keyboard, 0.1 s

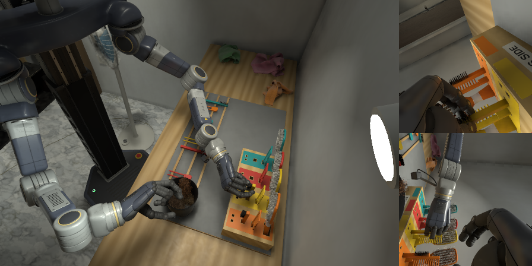R -45 598 235, 88 47 -10, 29 -35 89, 34, tips 15 22 124, 23 71 125, 6 71 125, -10 41 66, -21 39 60. L 196 704 333, 91 26 -32, 33 0 94, 6, tips 15 -36 125, 22 -57 126, 4 -57 125, -10 -40 66, -22 -39 60. Base. Camera 850, 3 78 63, 100 -4 0

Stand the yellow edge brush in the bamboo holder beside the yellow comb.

L> f3 x6
